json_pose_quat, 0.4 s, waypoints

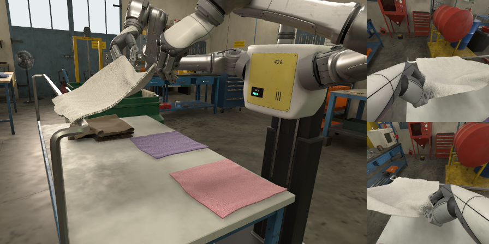R 656 -122 1198, -17 56 -81, 96 -8 -26, 0, tips 20 56 129, 25 66 137, 6 59 136, -11 53 131. L 655 117 1199, -17 -57 -81, -96 -9 26, 0, tips 18 -47 132, 18 -60 135, 6 -61 135, -11 -57 132. Base. Camera 951 637 1236, -53 -81 -26, -84 54 4
{"right": {"position": [0.656, -0.122, 1.198], "rotation": [0.283, -0.726, -0.614, -0.123], "gripper": 0.000, "thumb": [0.020, 0.056, 0.129], "index": [0.025, 0.066, 0.137], "middle": [0.006, 0.059, 0.136], "ring": [-0.011, 0.053, 0.131]}, "left": {"position": [0.655, 0.117, 1.199], "rotation": [0.285, 0.727, -0.612, 0.125], "gripper": 0.000, "thumb": [0.018, -0.047, 0.132], "index": [0.018, -0.060, 0.135], "middle": [0.006, -0.061, 0.135], "ring": [-0.011, -0.057, 0.132]}, "base": [0.000, 0.000, 0.000]}

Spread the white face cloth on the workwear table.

{"right": {"position": [0.635, -0.127, 1.223], "rotation": [0.284, -0.725, -0.615, -0.122], "thumb": [0.022, 0.077, 0.117], "index": [0.021, 0.038, 0.126], "middle": [0.006, 0.047, 0.130]}, "left": {"position": [0.634, 0.113, 1.223], "rotation": [0.285, 0.726, -0.613, 0.123], "thumb": [0.021, -0.075, 0.117], "index": [0.021, -0.042, 0.126], "middle": [0.006, -0.051, 0.130]}}
